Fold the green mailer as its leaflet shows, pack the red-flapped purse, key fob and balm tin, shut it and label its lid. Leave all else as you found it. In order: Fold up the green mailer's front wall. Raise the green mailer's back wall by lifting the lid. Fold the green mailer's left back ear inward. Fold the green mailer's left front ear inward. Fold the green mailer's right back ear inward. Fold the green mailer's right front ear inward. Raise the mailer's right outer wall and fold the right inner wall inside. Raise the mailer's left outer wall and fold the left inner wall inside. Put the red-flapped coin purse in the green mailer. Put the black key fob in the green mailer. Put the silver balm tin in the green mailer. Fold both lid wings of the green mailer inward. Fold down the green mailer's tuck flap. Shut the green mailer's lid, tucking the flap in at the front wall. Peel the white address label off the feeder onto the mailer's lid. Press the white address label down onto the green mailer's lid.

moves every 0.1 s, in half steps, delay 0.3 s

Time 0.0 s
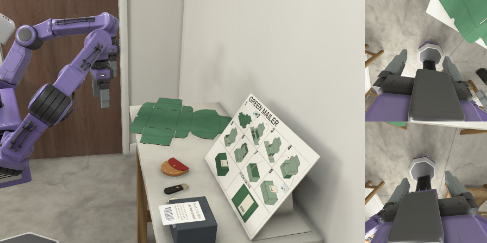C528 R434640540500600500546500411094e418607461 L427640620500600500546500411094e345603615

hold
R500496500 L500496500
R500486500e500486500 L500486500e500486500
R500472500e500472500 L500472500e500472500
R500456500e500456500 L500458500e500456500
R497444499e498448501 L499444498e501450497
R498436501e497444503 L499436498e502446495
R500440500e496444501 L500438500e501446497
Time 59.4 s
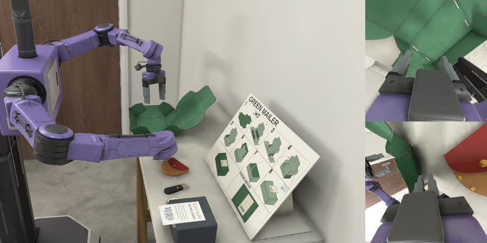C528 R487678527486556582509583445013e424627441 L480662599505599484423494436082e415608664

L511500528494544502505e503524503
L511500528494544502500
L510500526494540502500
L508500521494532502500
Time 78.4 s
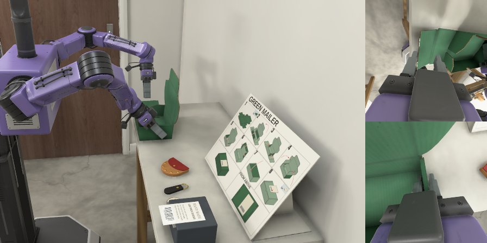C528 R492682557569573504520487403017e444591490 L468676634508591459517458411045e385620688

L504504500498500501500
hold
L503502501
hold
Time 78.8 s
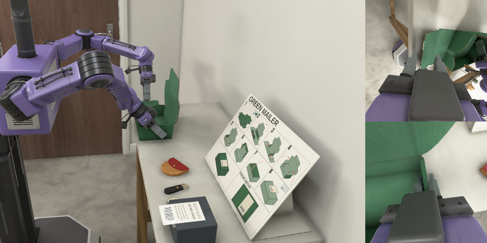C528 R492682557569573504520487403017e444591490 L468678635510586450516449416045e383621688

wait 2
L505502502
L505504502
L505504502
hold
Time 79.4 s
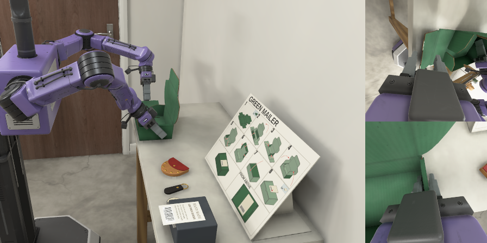C528 R492682558569573504520487403017e444591490 L468678635510586450516449416045e384621688

hold
L501506491500498500500
L501508480500496500500
L501506474504496500500
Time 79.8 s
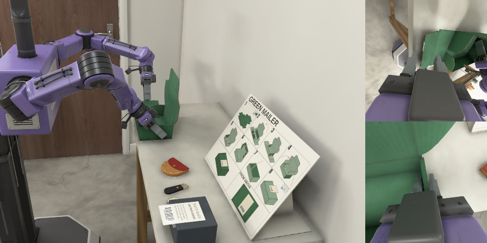C528 R492682558569573504520487403017e444591490 L468678635510586450516449416045e384621688

L503498475507498502500
L505490479510498503500
L504488483510500503500
L505492490507500502500
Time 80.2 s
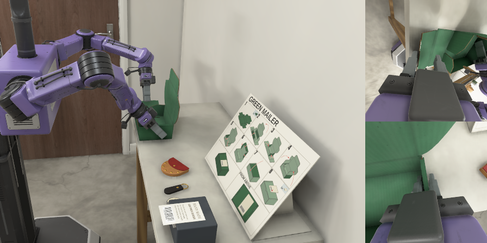C528 R492682558569573504520487403017e444591490 L468679631511587452518450415045e385621688

hold
hold
L503502501500500500494
hold
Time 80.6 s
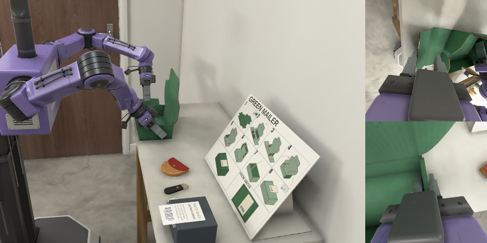C528 R492682558569573504520487403017e444591490 L468677629510589456519455413045e387619687

hold
L503502501500500500494
hold
L503502501499500503494
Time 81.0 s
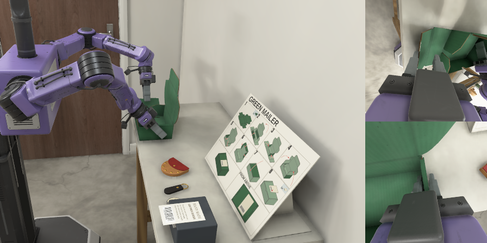C528 R492682558569573504520487403017e444591490 L468677629510589456519455413039e387619687

hold
L504502500500500500494
L504504500500500500500
L503502501500500500494
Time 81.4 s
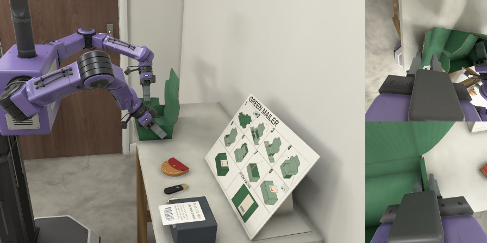C528 R492682558569573504520487403017e444591490 L468677629510589456519455413027e387619687

L503502501
L503502501500500500494
hold
L503502501500500500497
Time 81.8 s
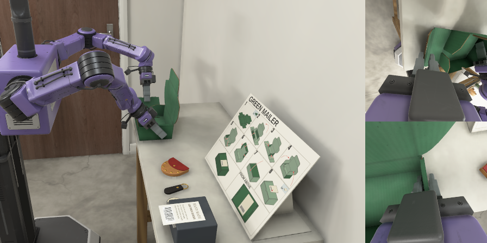C528 R492682558569573504520487403017e444591490 L468677629510589456519455413015e387619687

hold
R504512500498502494500 L503504503500500500497
hold
hold
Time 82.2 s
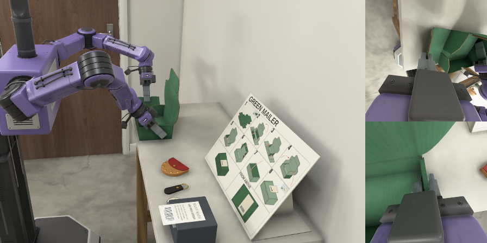C528 R492682558569573505520487403017e444591490 L468677628510589456519454413003e387619687

L502500506503500501500
L503494501508500503500e506500498
L503484497514500503504
L505470490524500506500
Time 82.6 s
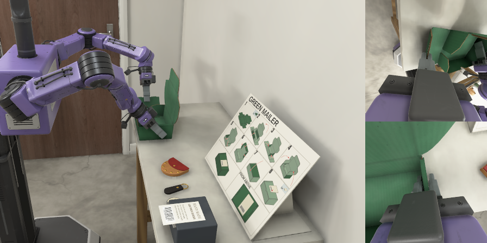C528 R492682558569573505520487403017e444591490 L468677628510589455519454413002e387619687

L506460483528502507500
L510454475530502506500
L510454470528502507500
L510458464528500507500
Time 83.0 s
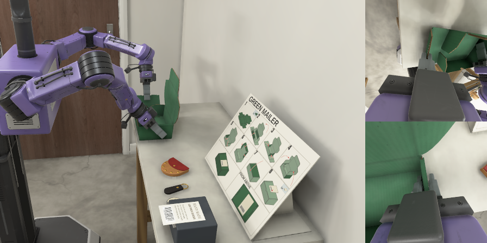C528 R492682558569573505520487403017e444591490 L469672626508594466520465409002e391616685

L510460460527500505500
L511466455526500505500
L512470453523500504500
L512476453e539474455
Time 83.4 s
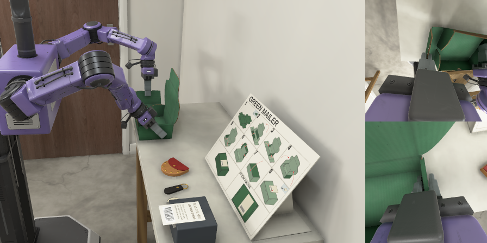C528 R492682558569572504520487403017e444591490 L470665621503598483521482404002e400607678

L512482457506500500528
L509490473
L505494492499500498530
L499490515496500500500
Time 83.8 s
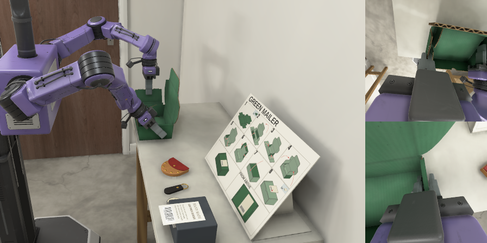C528 R492682558569572505520487403017e444591490 L472660613501600494522493403007e407602670

L494482536490500497504
L488480564482500496500
L483486585474500495494e424538571
L477504603466500494500e406560580
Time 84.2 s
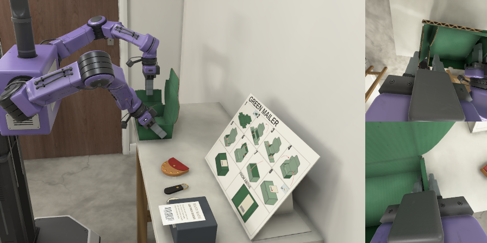C528 R492682558569572505520487403017e444591490 L472658614502600492521491403041e405601671

L475522610459500492500
L475536604456500491494
L478542589454500492500
L487552561454500492495
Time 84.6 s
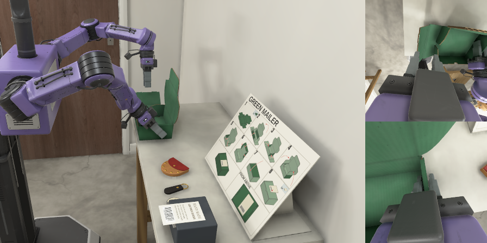C528 R492682558569572505520487403017e444591490 L467657630506596473520472406035e390610684

L496560534454500492500
L500564511455500489494
L503564497455500489500
L506558481456500491497
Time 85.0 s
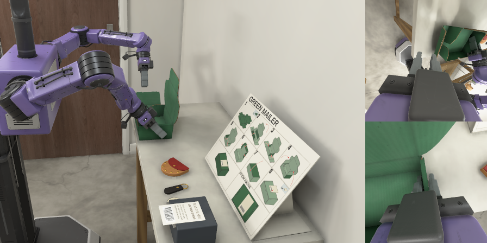C528 R492682558569572505520487403017e444591490 L464666642511584447518446418024e377619690

L511548466458500490496
L512532459465500492500
L511518462474500495500
L508508471486500497500
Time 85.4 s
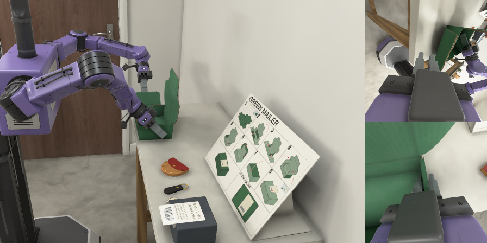C528 R492682558569572505520487403017e444591490 L465676640516566426514425436014e374625691

L504504483493500498500
hold
hold
hold
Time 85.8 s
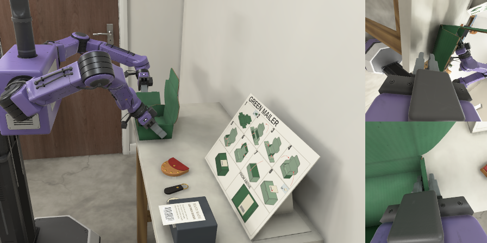C528 R492682558569572505520487403017e444591490 L466678634518556419511417445014e376626691

L507494480498500501505
L512486459496500500523
L517474438491502499500
L522470428489500498519e521504494
L524470429498492494500
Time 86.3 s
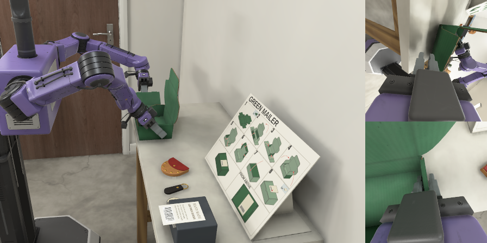C528 R492682558569572505520487403017e444591490 L466677633518555419511417446034e377626690

L527474434509482490505
L529476442520472486500
L532482448526470484497
L533486451530470482500
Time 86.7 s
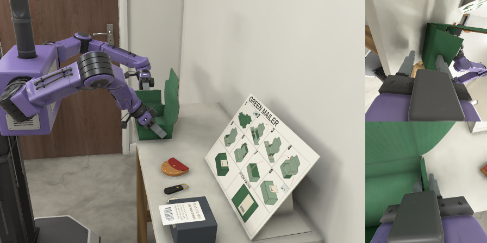C528 R492682558569572505520487403017e443591490 L470672621521552417511415449061e380626690

L530492455534474483497
L528498462537476486500e535456485
L524506467540480487497e544456479
L523514476543482488500e548456475
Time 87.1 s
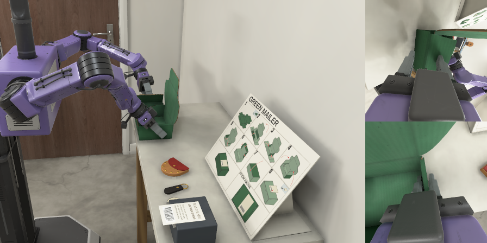C528 R492682558569572504520487403017e443591490 L474669612539562432513423438055e381620689

L521518481543484488497e551458470
L519520488545486489500e552462468
L518522496545488489500
L517522500547488489500
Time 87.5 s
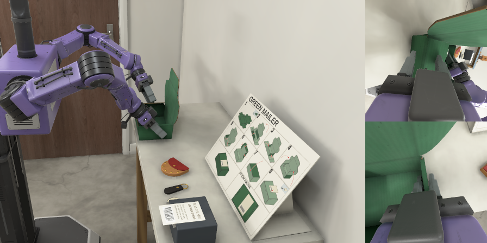C528 R492682558569572504520487403017e444591490 L478670606552572453516439423049e389612685

L518524502547490489494
L517522504547492489500
L515522505547494489494
L514524508546494487500
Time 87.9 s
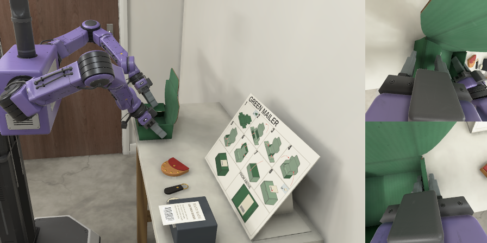C528 R492682558569572504519487403017e444591490 L480673605559577478518460410043e398607679

L514526508546494487495
L510528515544496492496e546492451
L504526522542498499500e537494456
L501524521536500504497
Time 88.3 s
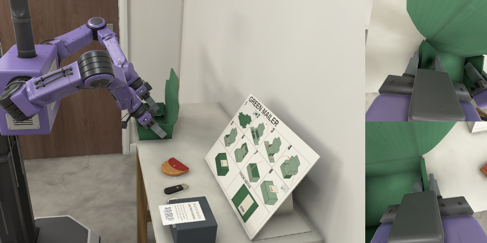C528 R492682558569572504519487403017e444591490 L482676605566575502520486403033e408603670

L500524517527500505500
L502520512517500504500
hold
L502512506503500503497
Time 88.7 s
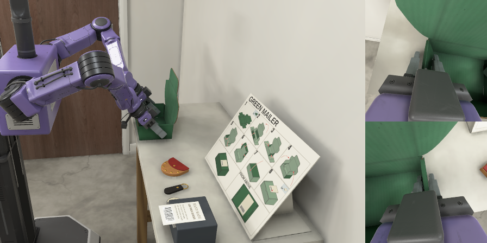C528 R492682558569572504519487403017e444591490 L483680608568571520520508402031e413601663

hold
L502510506501500502494
hold
L503510507501498502494
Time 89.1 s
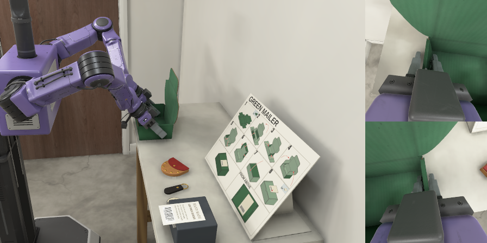C528 R492682558569572504519487403017e444591490 L482680608567571524520513403029e414601661

hold
L502510506501500502494
hold
L504508505502500499500
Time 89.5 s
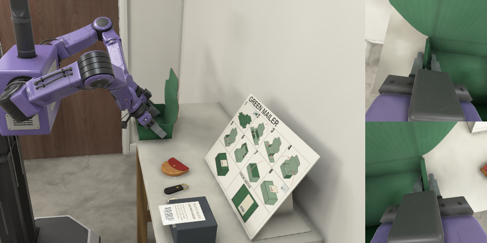C528 R492682558569572504519487403017e444591490 L482681608566571524520513403020e414601661

L504508505502500499494
hold
L504508505504498500500
hold
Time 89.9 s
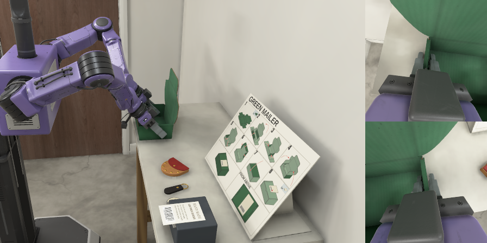C528 R492682558569572504519487403017e444591490 L482681609566572523520512403017e414601662

L503508503504498500494
hold
hold
L503516503506498500508
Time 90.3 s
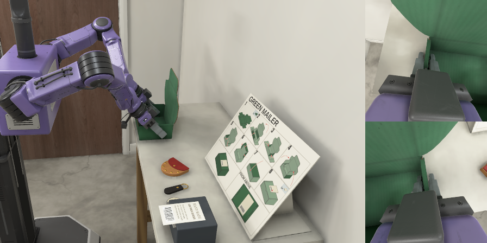C528 R492682558569572504520487403017e444591490 L482681609566572522520512403016e414601662

L503522503
L503526503
L503528503504498500508
hold
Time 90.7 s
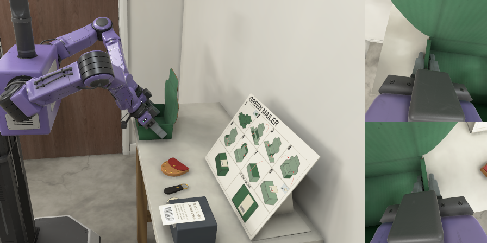C528 R492682558569572504520487403017e444591490 L482681609566572522520512403016e414601662

L503528503503498501510
L503530503503498501504
L505528502
hold
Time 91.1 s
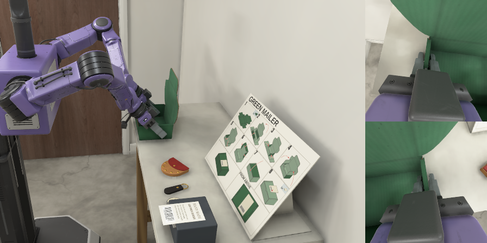C528 R492682558569572504520487403017e444591490 L482681609566572523520513403027e414601661

L505528507
hold
hold
hold
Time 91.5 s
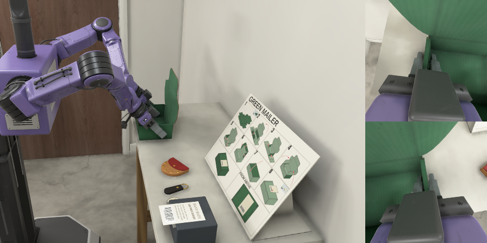C528 R492682558569572504519487403017e444591490 L482682608565573522519513403022e414601662

hold
L505512507503498497503
L505500507
L506496504
L506498504502498495493
hold
L505502502501500497493
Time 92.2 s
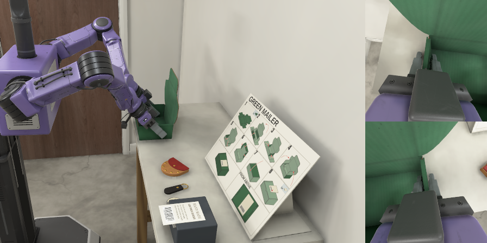C528 R492682558569572504519487403017e444591490 L482682609564573523520513403025e414601661

hold
hold
L503504503
L503504503506498498493
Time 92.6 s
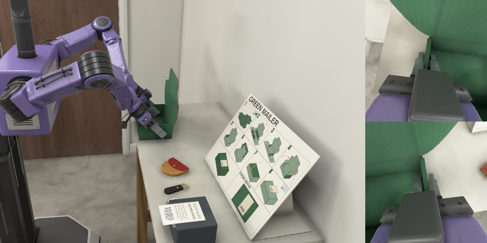C528 R492682558569572504519487403017e444591490 L482681609565572523520512403016e414601662

hold
hold
hold
L504512505508498499508
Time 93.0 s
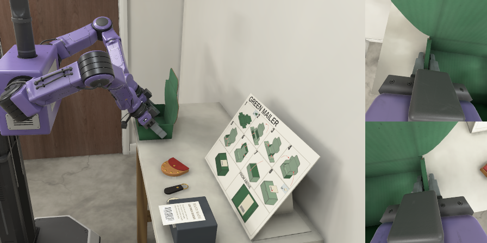C528 R492682558569572504520487403017e444591490 L482681609566572521520511403015e413601662

L504520505
L503524503506498500508
L503526503504498499508
Le512514491
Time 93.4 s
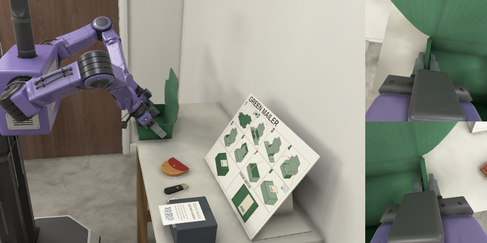C528 R492682558569572504520487403017e444591490 L482681609566572522520512403016e414601662

L503526503504498500510
L503528503504498500504
L505524502503500497497
L505524502
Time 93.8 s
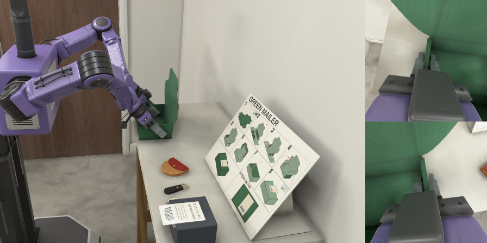C528 R492682558569572504520487403017e444591490 L482682609565572523520513403027e414601661

hold
L505522502503498497497
hold
hold
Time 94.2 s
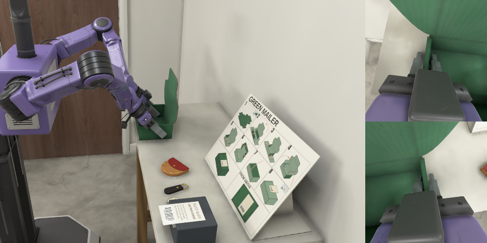C528 R492682558569572504520487403017e444591490 L482682609565573523520513403024e414601661

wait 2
R503516503499500496491
R503520507499500496504
R503524507
R505526507
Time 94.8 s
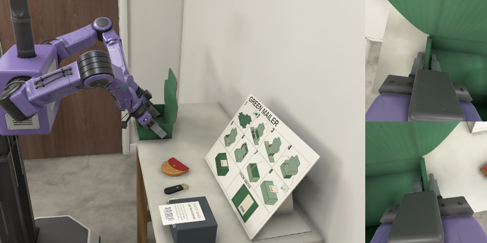C528 R492682558569572505520487403016e444591490 L482683609564573523520514403021e415601661

R504524505
hold
hold
R506504504502502495507 L507506502498500494507
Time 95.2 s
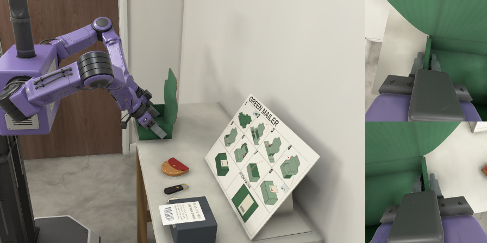C528 R492682559569573505521487403021e444591491 L482682609564573523519514403021e415601661

R503486503504504499509e496496491 L507488502496500495510
R501468502505504507500 L503470503493498503500
R496452500504504518500 L496454501490498512500
R486442497505504530500 L486444497486498525500e472476521
R477440496504504539500 L478442493482498532500e471478519
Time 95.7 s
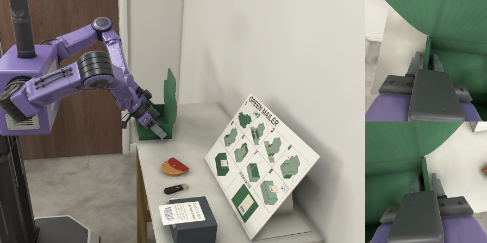C528 R492681559568573506521489403030e443591489 L482682609564574521519512403031e413601663

R478440498504504544500 L480442493481498539500e476482515
R480444497502504546517 L481444494481500539503
R481450484502510546500 L480446499484510536500
R481460467503516542525 L476450505490522530500
